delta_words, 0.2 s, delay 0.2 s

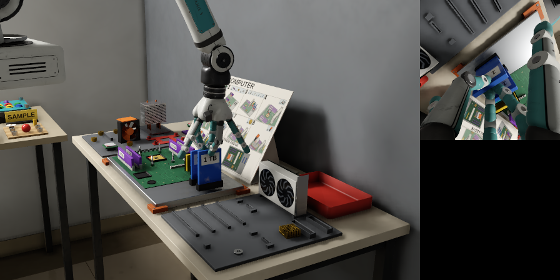R -1 423 1292, -8 100 -1, -46 -3 89, 4, tips 0 -10 146, 99 -32 140, 5 8 147, -6 8 146, -100 -32 140. Base. Camera 555, 0 29 96, 100 0 0

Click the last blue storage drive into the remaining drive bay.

R down 12 near 1 open 31t500535469i500500500m480469468r520471470l500500500
